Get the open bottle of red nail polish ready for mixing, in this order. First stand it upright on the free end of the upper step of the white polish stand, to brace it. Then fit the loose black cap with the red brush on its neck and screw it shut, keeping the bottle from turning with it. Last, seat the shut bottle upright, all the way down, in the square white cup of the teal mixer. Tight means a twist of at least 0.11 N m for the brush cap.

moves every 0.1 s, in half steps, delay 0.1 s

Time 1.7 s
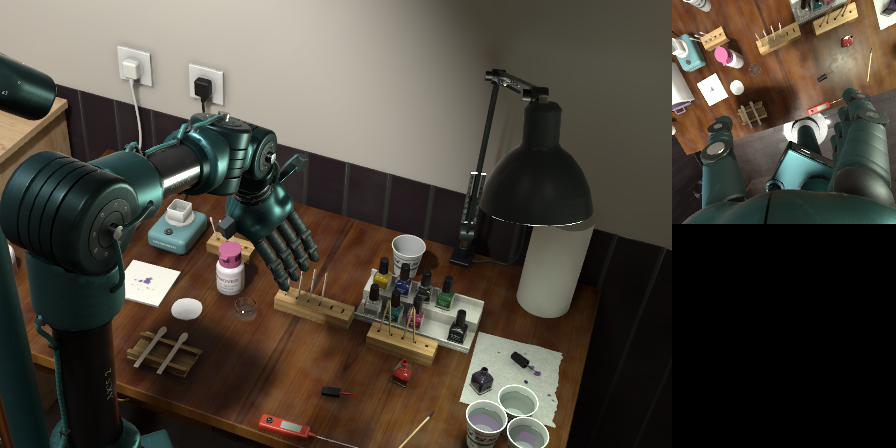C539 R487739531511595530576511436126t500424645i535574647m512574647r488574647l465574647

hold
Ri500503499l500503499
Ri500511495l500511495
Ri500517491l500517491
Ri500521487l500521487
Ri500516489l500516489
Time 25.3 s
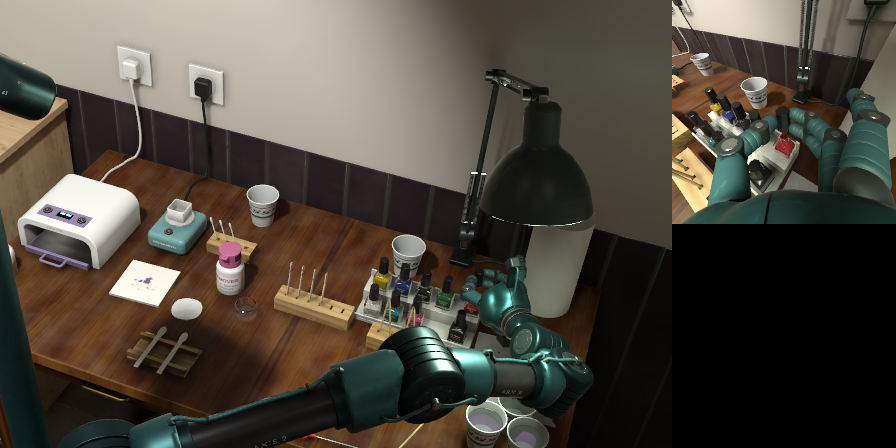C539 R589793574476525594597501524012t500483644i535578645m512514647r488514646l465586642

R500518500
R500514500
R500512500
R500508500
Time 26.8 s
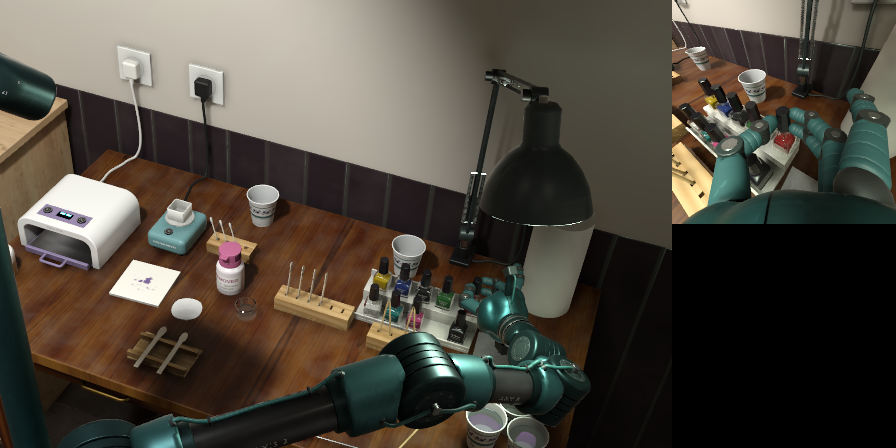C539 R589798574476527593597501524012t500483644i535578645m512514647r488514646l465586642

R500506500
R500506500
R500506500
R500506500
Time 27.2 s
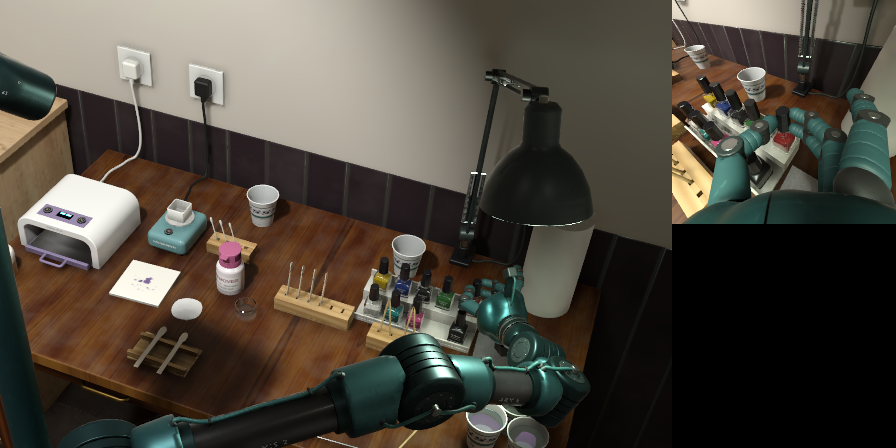C539 R589799574476527593597501524012t500483644i535578645m512514647r488514646l465586642

R500506500
R500506500
R500504500
R500500500
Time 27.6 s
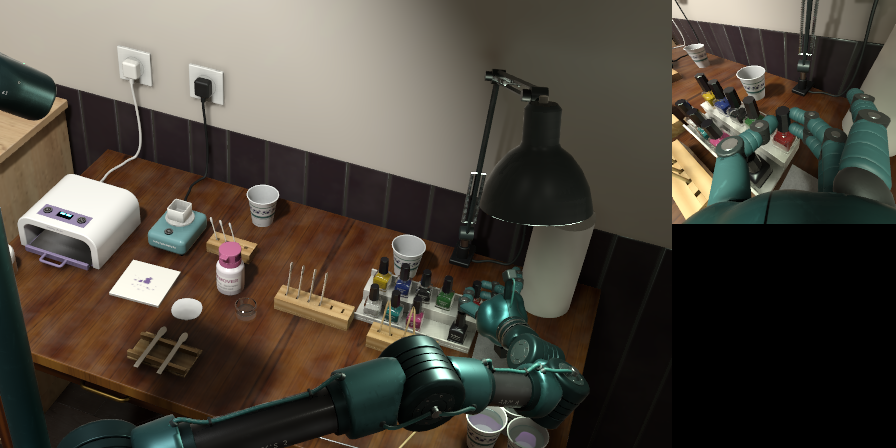C539 R589800574476527593597501524012t500483644i535578645m512514647r488514646l465586642

hold
hold
hold
hold
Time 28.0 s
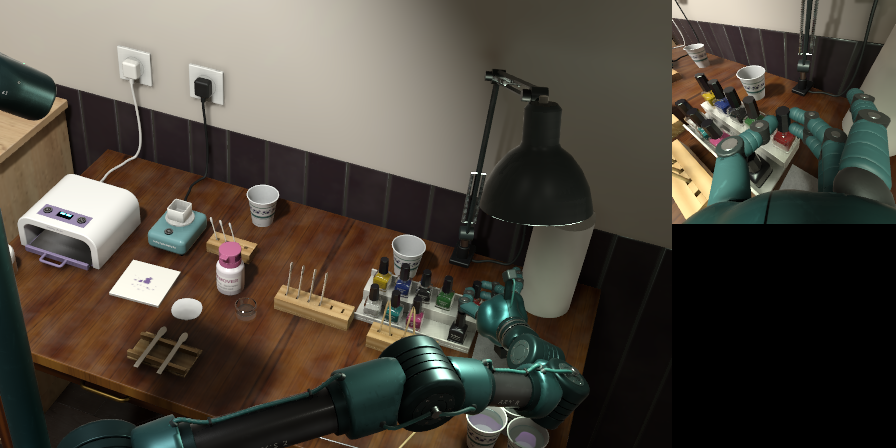C539 R589800574476527593597501524012t500483644i535578645m512514647r488514646l465586642

hold
Rt500508497m500493497
Rt500504499m500497499r500497499l500501499
Rt500499500m500501500r500501500l500501500
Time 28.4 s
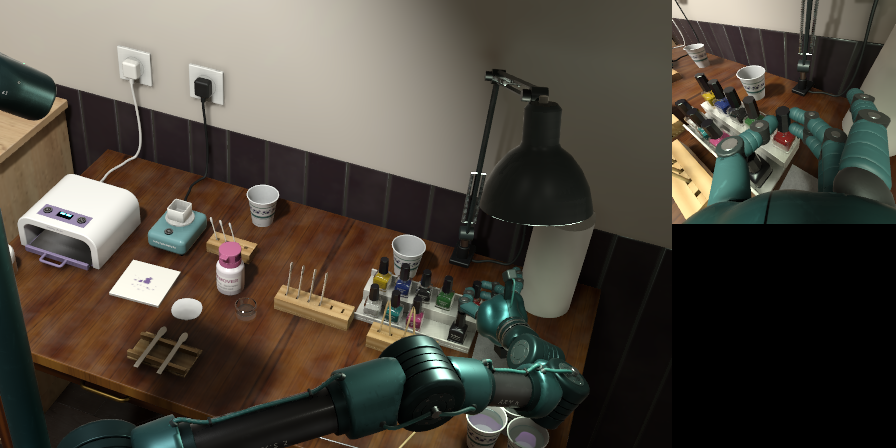C539 R589800574476527593597501524012t500483644i535578645m512514646r488514646l465586642

hold
Rt500499500r500501500l500501499
Rt500499500m500501500r500501500
Rt500498500i500502499m500502500r500502500
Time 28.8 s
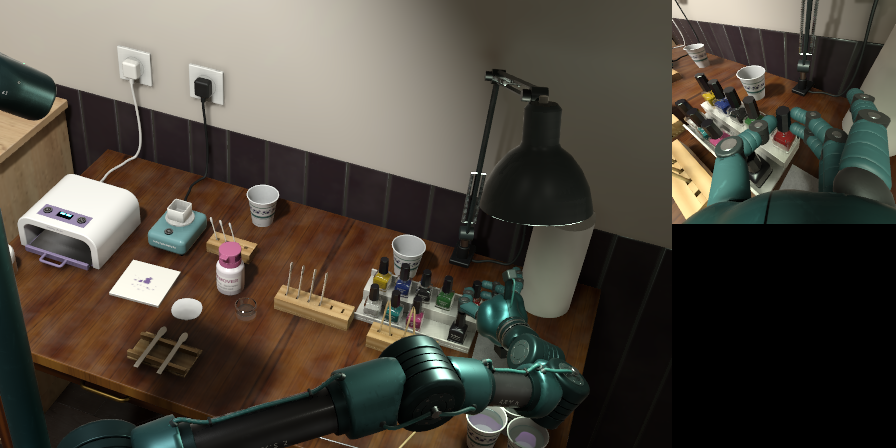C539 R589800574476527593597501524015t500482644i535578645m512515647r488515647l465586642

Rt500496500m500504500r500503500l500499501
Rm500503500
Rt500498500i500506497r500502500l500504497
Ri500513492l500508494
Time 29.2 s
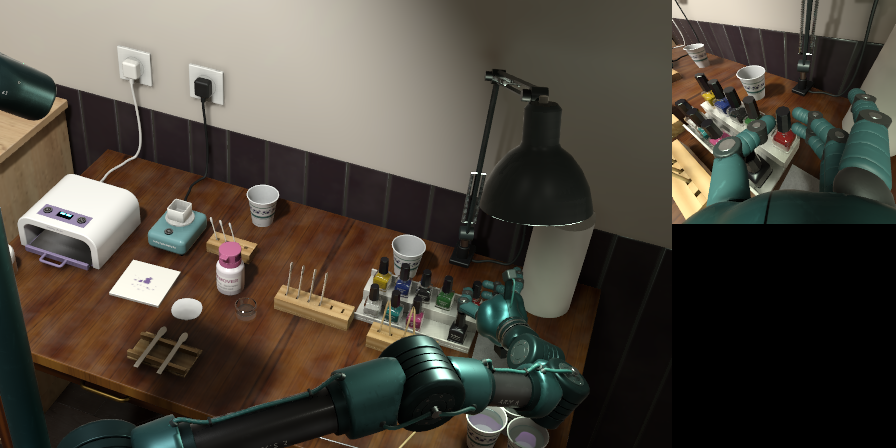C539 R589800574476527593597501524021t500479644i535579644m512519647r488518647l465586642

R498498499494500498500i500514492r500501500l500513491
R498496499484500497500i500513491
R498494501474500495500i500510493l500509493
R499494504465502492500i500509493l500504497
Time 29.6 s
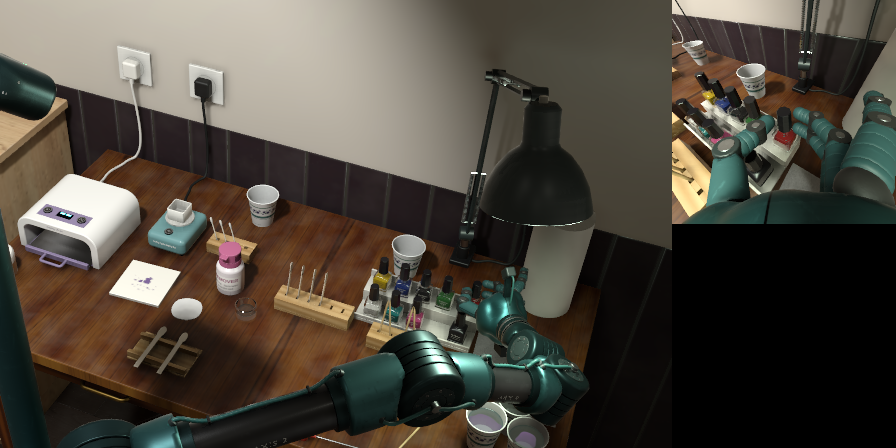C539 R589800574477533591597502524022t500479644i535595635m512519647r488519647l465595636

R498492506456502487500l500504497
R498490506450502487500
R496490507446500486500l500504496
R496492507444502486500i500501499l500504496
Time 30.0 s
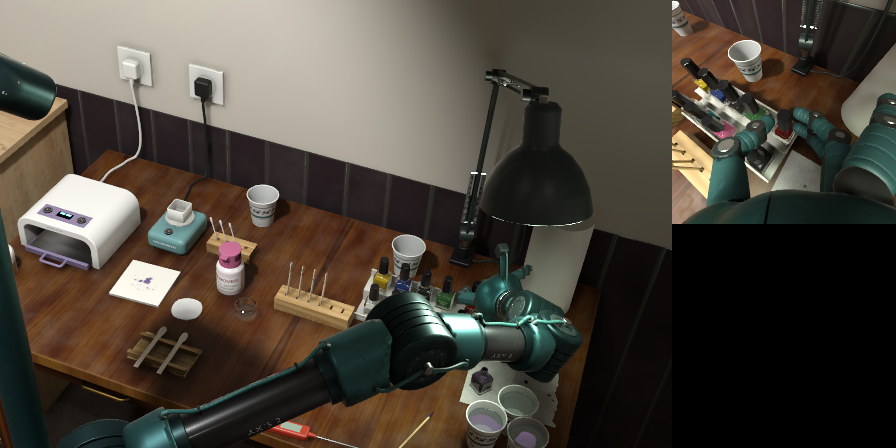C539 R588799575481561577597501523022t500479644i535602630m512519647r488519647l465598633

R498490508448502487500
R498490508451502488500l500502498
R498496506461502491500
R498494508471500493500
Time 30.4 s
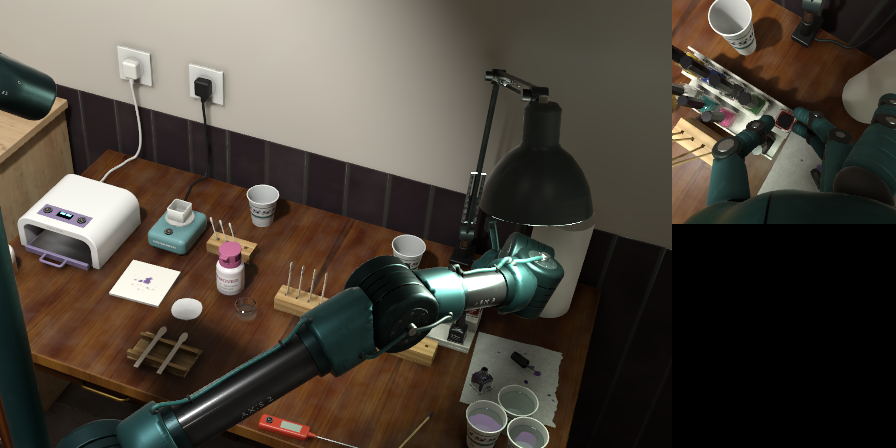C539 R588798575489585551598500522022t500479644i535602629m512519647r488519647l465597634

R501498502482500497500
hold
hold
hold
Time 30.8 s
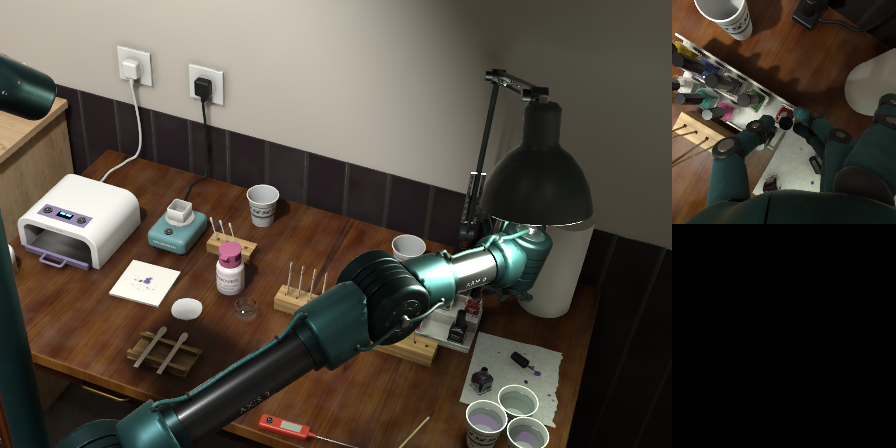C539 R588797576491591541598500521022t500479644i535603629m512519647r488519647l465596635

Rt500502500m500497500r500498500l500507494
R502502501t500505500m500494500r500495500
hold
Rt500505500m500494500r500495500
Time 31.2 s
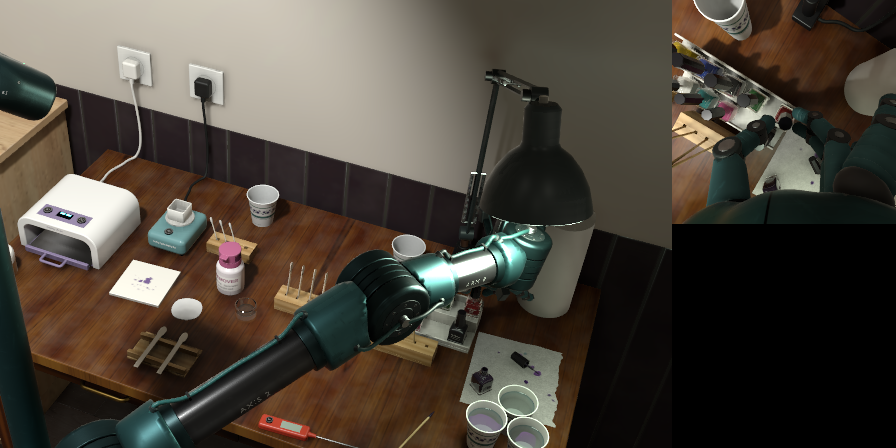C539 R588798576491591541598500521017t500481644i535603629m512516647r488516647l465600632

Rt500505500m500494500r500495500
R500502500t500501500m500494500r500495500
R500504500t500503499m500497498r500498499
R499506502500502500500t500509496i500496504m500493496r500493497l500499501
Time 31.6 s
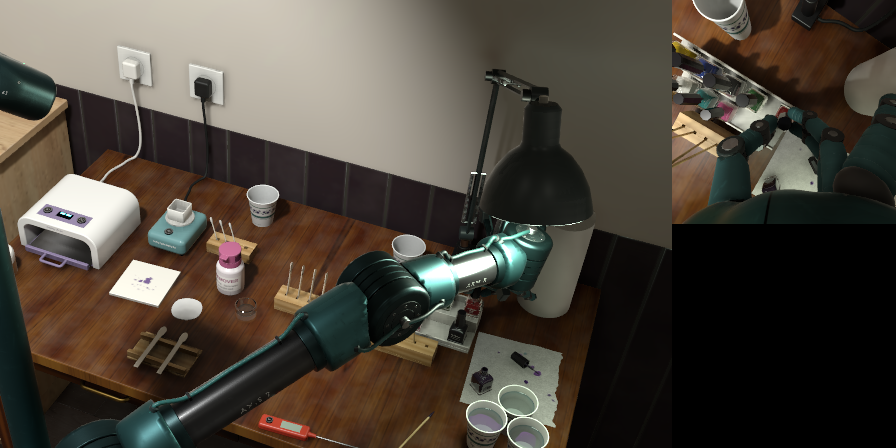C539 R588798576491590542598500521011t500483645i535603629m512512648r488513647l465601631

R498508501500514500500t500516493i500494505m500489494r500489495l500496503
R498508501500528500500t500517493i500494505m500487495r500488495l500493506
R496510501498542499500t500516493i500494505l500493505
R496510501498550499500i500494505r500488495l500494505
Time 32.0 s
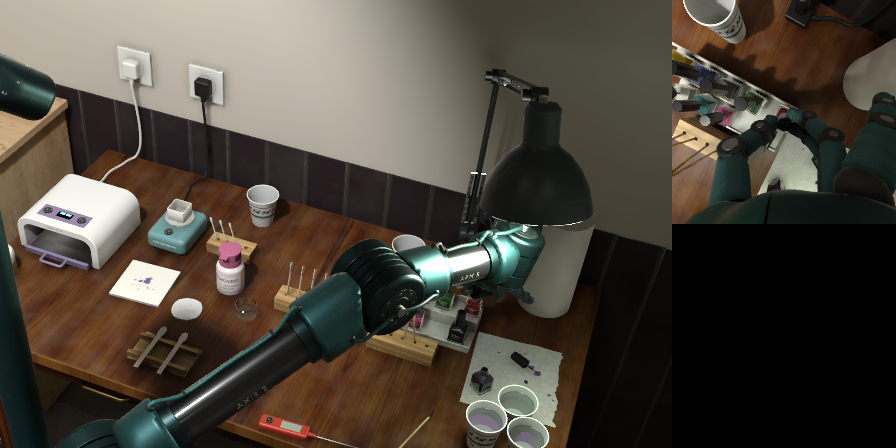C539 R588798576496590543600500508008t500484644i535597634m512510646r488512646l465596635

R494510500498558499500i500493505m500489495l500493505
R493510502498566499500l500493504
R493510502498574499500l500496503
R494510505500578500500i500496503l500497502
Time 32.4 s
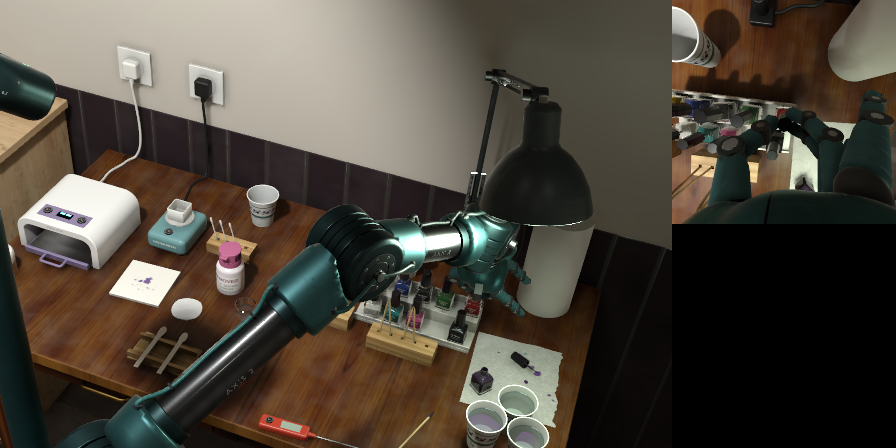C539 R587798576514591540594500466008t500485644i535590639m512510646r488512646l465587641

R494510505500582500500i500495503l500497502
R494510507498584499500i500496502l500499500
R496510507498582499500i500499500
R496510507500580500500i500498501l500499500
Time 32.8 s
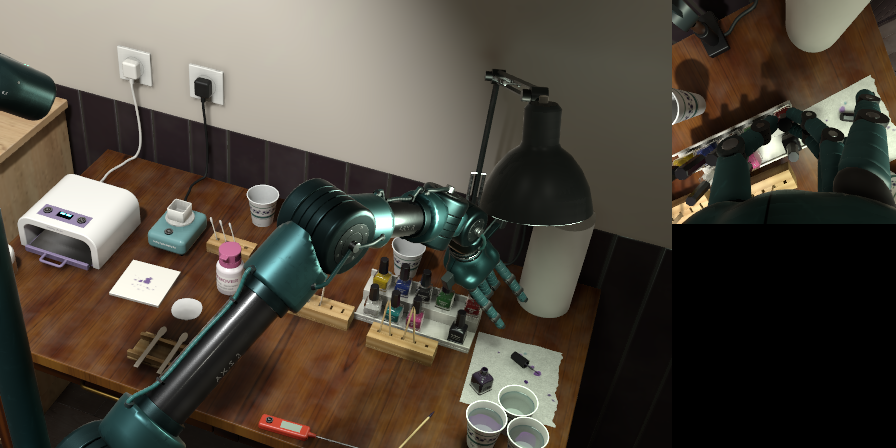C539 R587798577534591526561500420008t500485644i535585642m512510646r488513646l465585642

R496510507500576500500i500496502r500487495l500497502
R498510508498572499500l500495502
R498510508498566499500
R500510506500558500500i500498501l500498501
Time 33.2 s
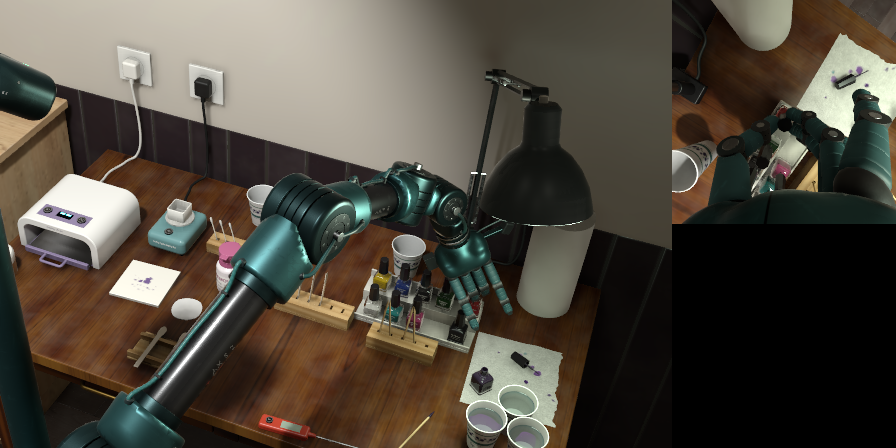C539 R587798577542591505513500401008t500485644i535582644m512510646r488513646l465582644

R501510504500548500500i500498501l500497501
R499510504498538499500
R499510504498522499500
R497510503500508500500
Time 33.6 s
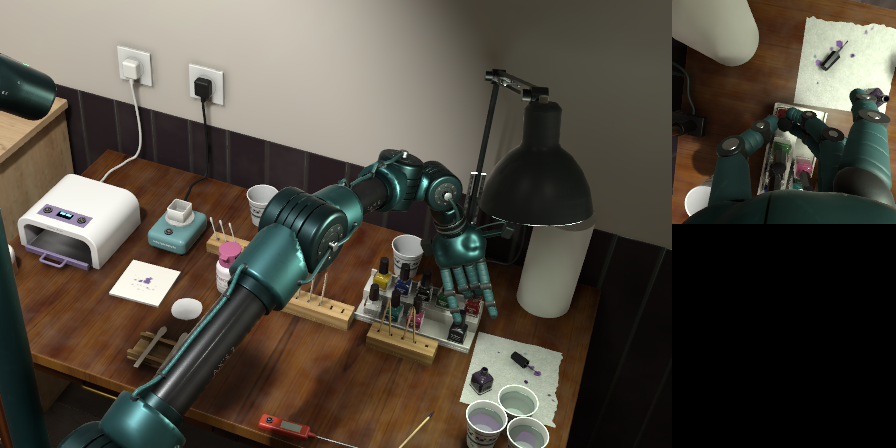C539 R587799578542590492481500402008t500485643i535580645m512510646r488513646l465578645

hold
hold
R499508502t500511496i500499500m500491497r500490497
R499506502499498502500t500504499m500497499r500497499
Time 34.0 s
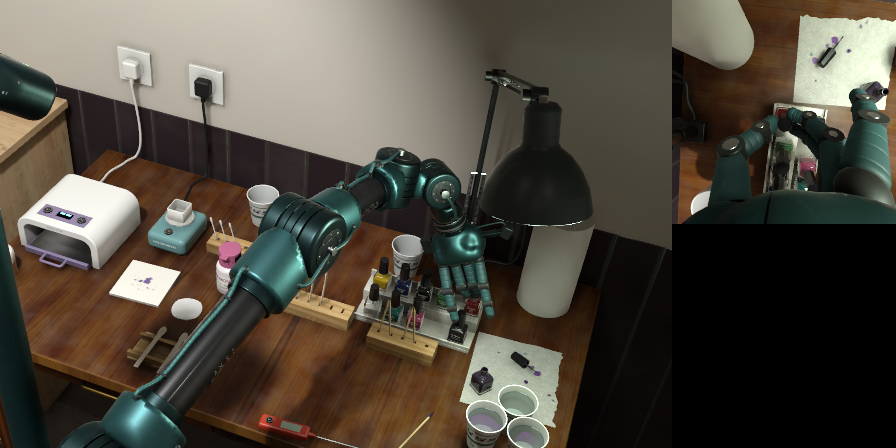C539 R587799578542590492480500402008t500485643i535580645m512510646r488513646l465578645

R499504502t500499500i500501500m500501500r500501500
R499502502500498500500i500501500
R499500502t500499500r500501500
R499498502t500499500m500501500r500501500
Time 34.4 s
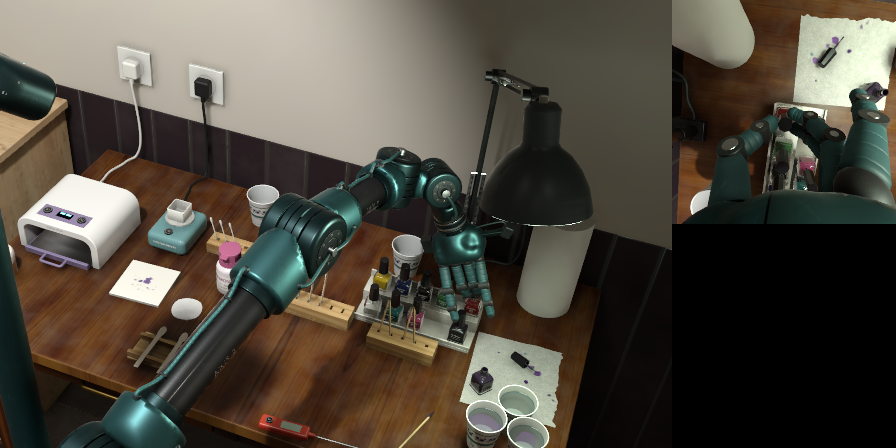C539 R587798578542591492481500402011t500484644i535580645m512512647r488514646l465578645

R500498500t500497500m500503500r500503500
R500496500500498500500t500496500r500503500
R500494500500484500500t500497500r500503500
R501494498500468500500t500499500r500501500
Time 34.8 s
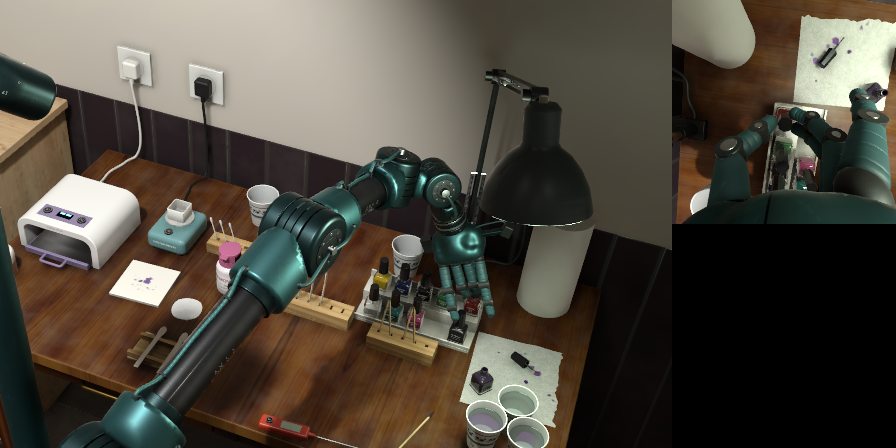C539 R587798578542591493483500401017t500481644i535580645m512515647r488517646l465578645

R499496496500452500500t500501500
R497500495500440500500t500501500i500511494m500503500l500512494
R499500496502430501500t500499500i500513492r500501500l500514492
R499498496501422502500i500512493l500514492
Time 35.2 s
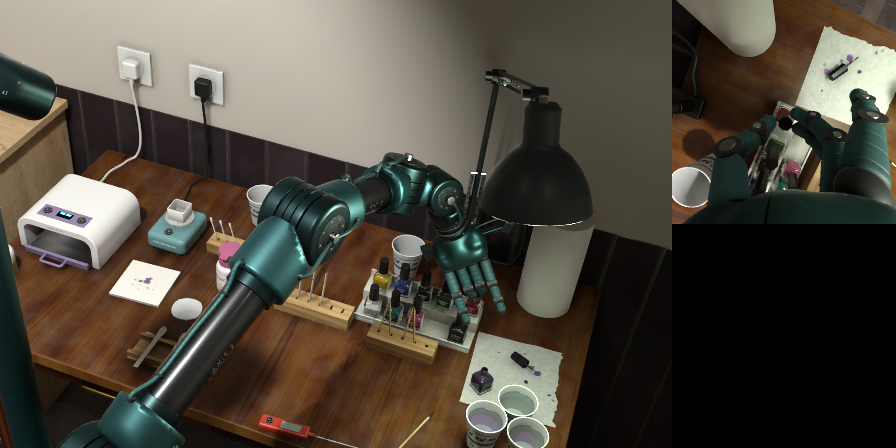C539 R587797578542590507519499402018t500481644i535586642m512516647r488518646l465584642

R502498492501416502500i500509494l500513491
R502500492501410502500i500509493l500510493
R504500493502408501500l500508494
R504500495502408501500l500505496
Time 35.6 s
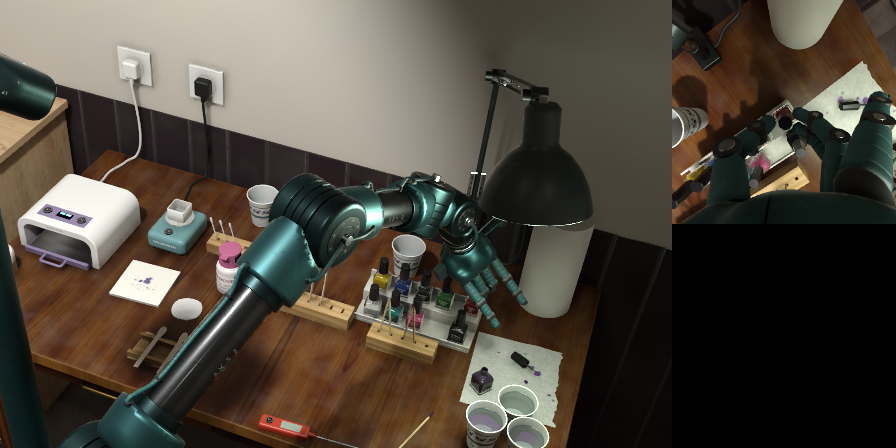C539 R587797577530591529571499430020t500480644i535597634m512518647r488518646l465599632

R506500495501412502500i500504496
R507500496501416502500
R507500496502424501500
R505502497502432501500l500501499
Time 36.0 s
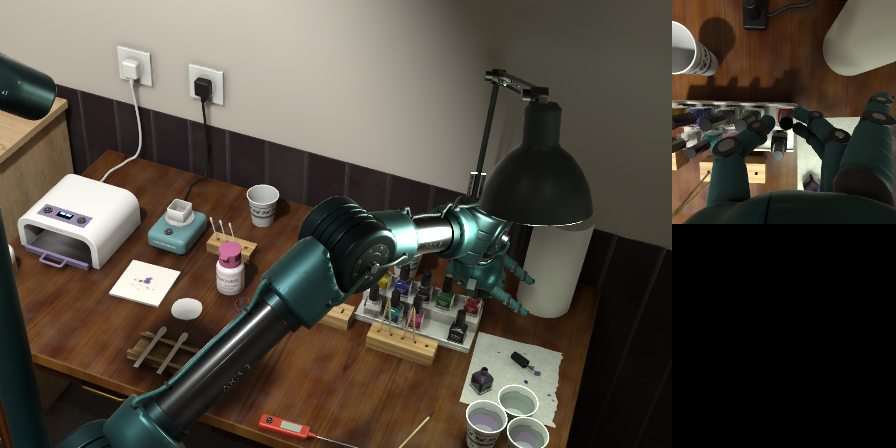C539 R587797577507591541599500483021t500480644i535597634m512518647r488518646l465602630

R504504499499444502500
R505506497499456502500
R503504497500474500500i500504497
R501504496
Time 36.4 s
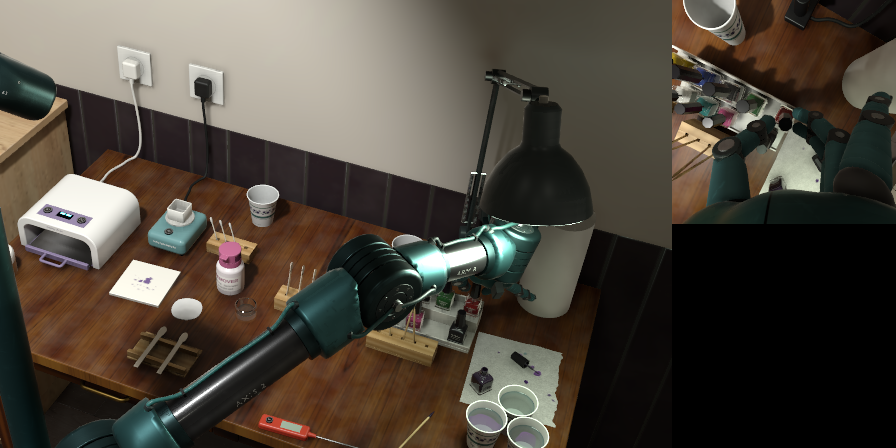C539 R588797576492591541598500519021t500480644i535597634m512518647r488518646l465601630

hold
Ri500504496
Rt500501500m500498500r500499500
Rt500504500m500495500r500496500
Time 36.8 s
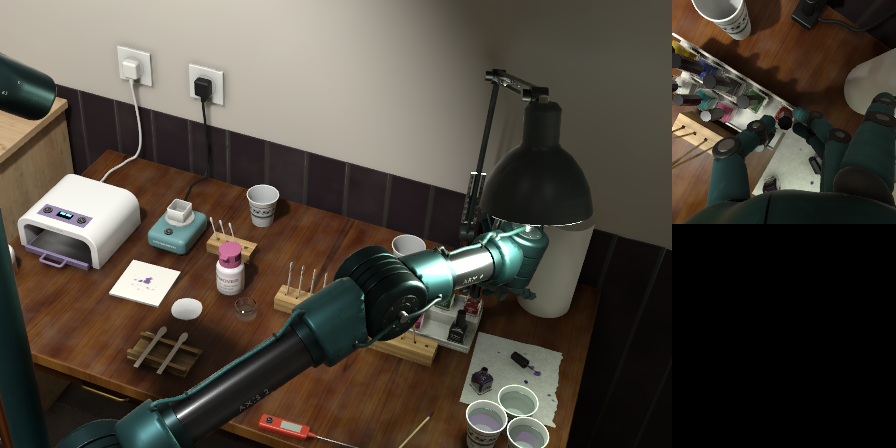C539 R587798576492591541598499521020t500480644i535599632m512518647r488518646l465601630

R500502500m500495500
Rt500504500m500495500r500496500
Rt500504500m500495500r500496500
Rt500504500m500499500r500496500
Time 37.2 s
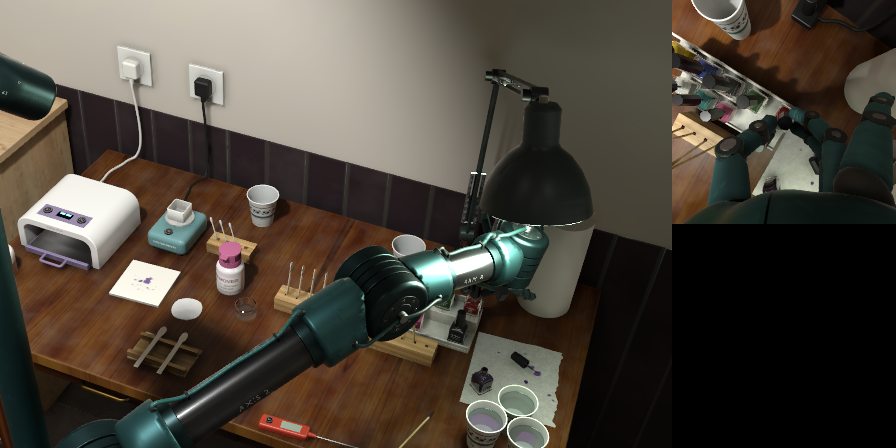C539 R588798576492591541598500521013t500483644i535598633m512513647r488515646l465601630

Rt500499500r500495500
Rt500503499m500496498r500498499l500501499
Rt500509496i500501499m500490496r500494497l500499501
Rt500512495i500498502m500489496r500492496l500495504
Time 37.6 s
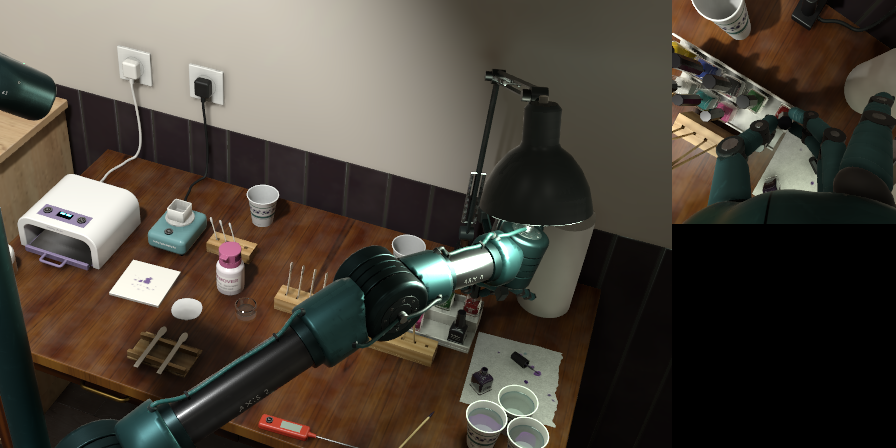C539 R588798576492591541598500521011t500483644i535598633m512512647r488513647l465601631

Ri500495504r500493497l500492506
Rt500511496i500495504l500493506
Ri500495504l500493505
R500502500i500496503m500490496r500493497l500493504
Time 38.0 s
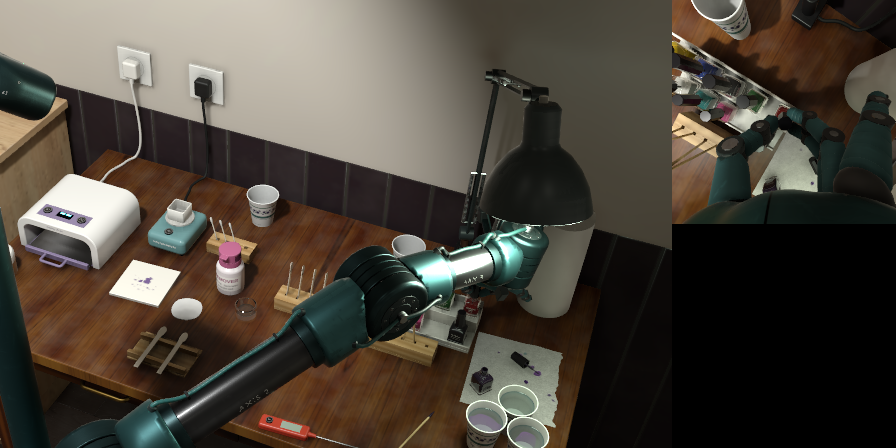C539 R587798576492591541598500521009t500485644i535593637m512511646r488511646l465593637

Rt500511495i500497502l500494504
R500504500t500512495m500489496r500492497l500494504
R499506502499502502500t500513495l500494503
R499508502499514502500i500498501m500488495r500491496l500497502
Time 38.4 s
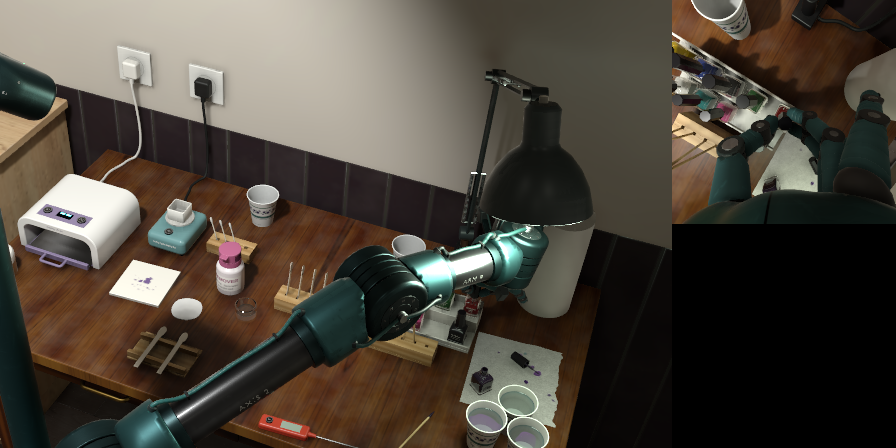C539 R588798576492591541598499521008t500485643i535589640m512511646r488512646l465586642

R498510501500528500500t500515494m500487495r500489496l500498501
R498512501500540500500i500498501l500498501
R498512499500550500500i500497502l500499500
R498512499500560500500i500496502l500499500
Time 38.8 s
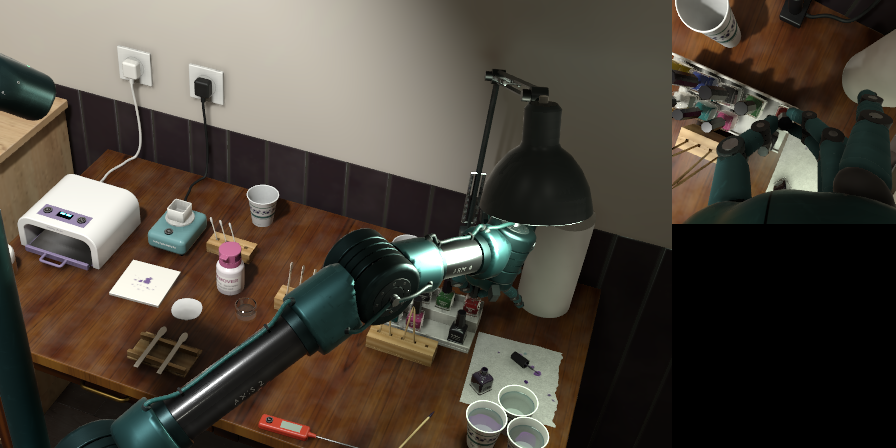C539 R587798576500590543600500500008t500485643i535587641m512510646r488511646l465582644

R496512501498568499500r500490496l500499500
R495512503498574499500i500499501l500497501
R495512503498578499500i500498501l500497501
R497512503498582499500i500499500l500497501
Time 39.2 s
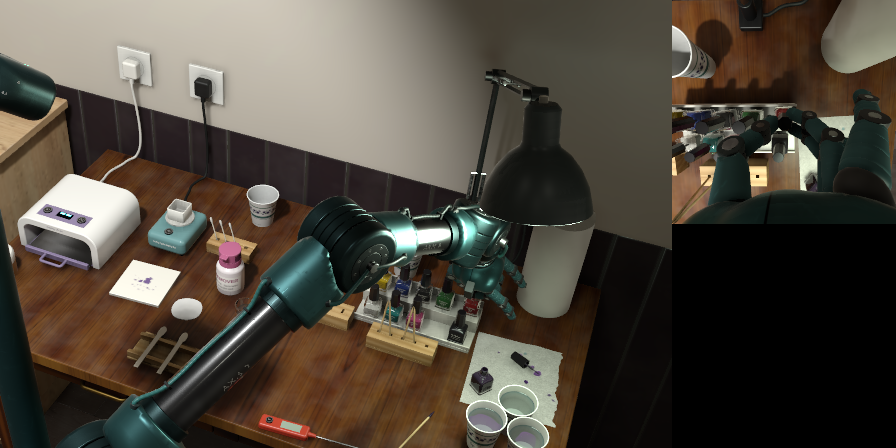C539 R587798577520590538589500454008t500485643i535585643m512510646r488511646l465580644

R498512506498584499500i500502499
R498512506498584499500i500499500
R499512504500580500500i500499500
R499512504500576500500i500501499r500489496
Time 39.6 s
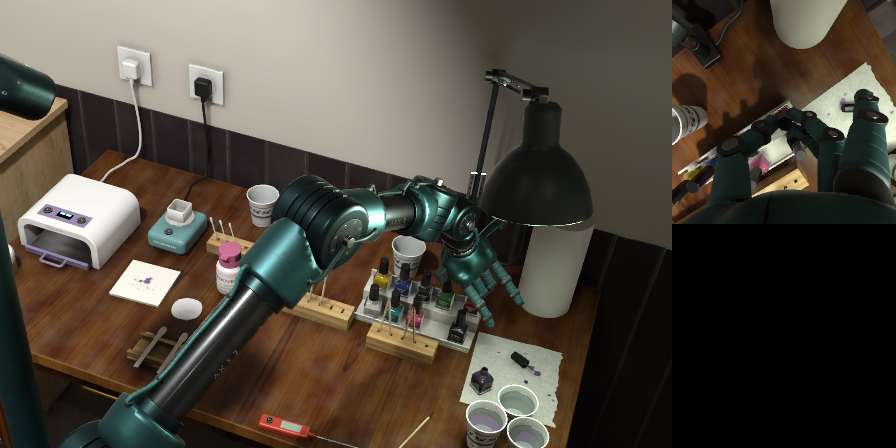C539 R587798577537591521549500413008t500485643i535583643m512511646r488512646l465577645

R501512504498572499500i500498500
R503512505498566499500
R503512503498558499500i500496502
R503512503498548499500i500497502
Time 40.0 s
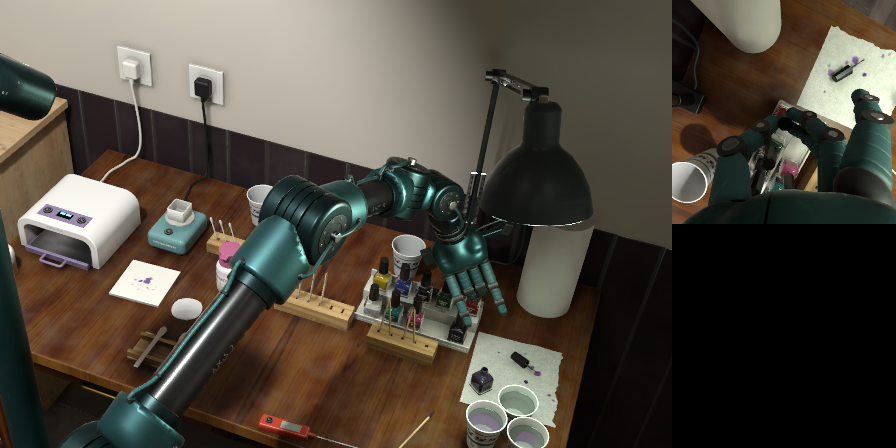C539 R587798578542591501503500400008t500485643i535580644m512511646r488512646l465577645

R501512502500538500500
R502512501500524500500
hold
hold
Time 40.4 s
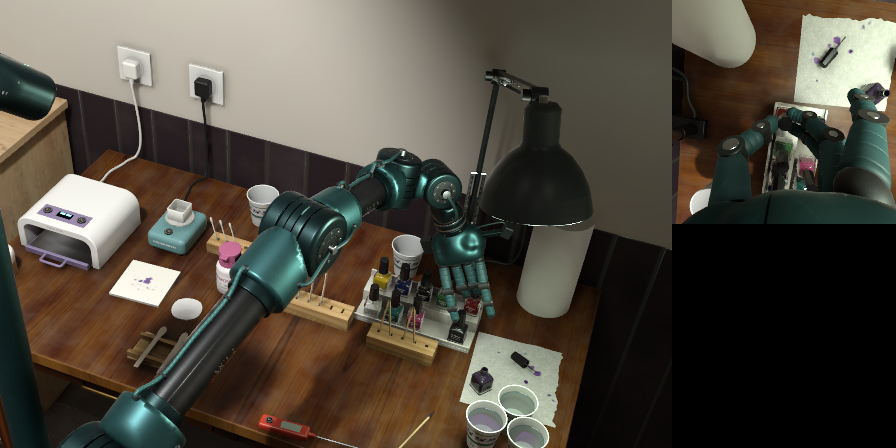C539 R587799578541591492480500402008t500485643i535578645m512511646r488512646l465577645

hold
R500510500500498500500t500507497m500494498r500494498
R500508500t500499500m500499500r500499500
R502506499500498500500m500501500r500501500
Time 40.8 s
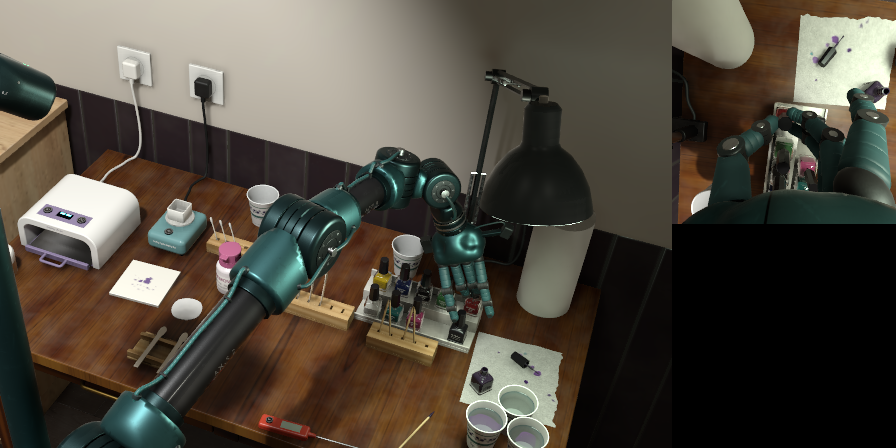C539 R587799578542591492481500402008t500485643i535578645m512511647r488512646l465577645

R502504499
R502500501t500499500m500501500r500502500
R500498500r500502500
R500498500t500496500m500503499r500505500
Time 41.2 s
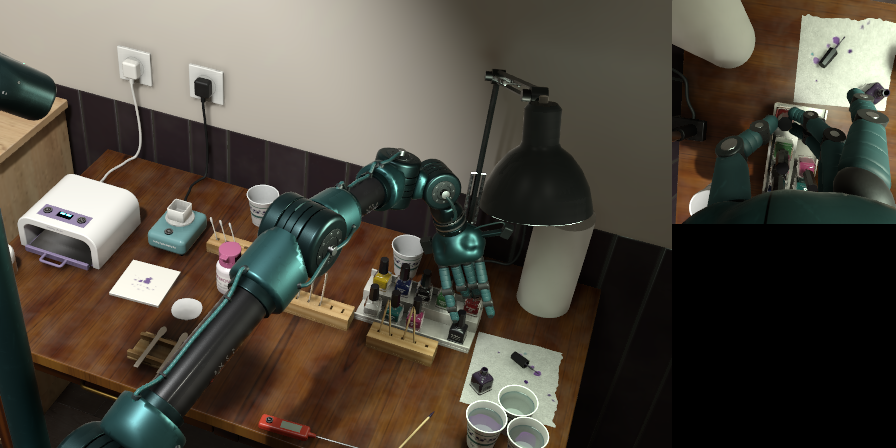C539 R587799578542591492481500402012t500483644i535578645m512513647r488513646l465577645

R501494498500498500500m500503499
R501494498500484500500
R501494498500468500500t500499500i500507496m500503500l500507497
R499496498500452500500i500514492l500516491
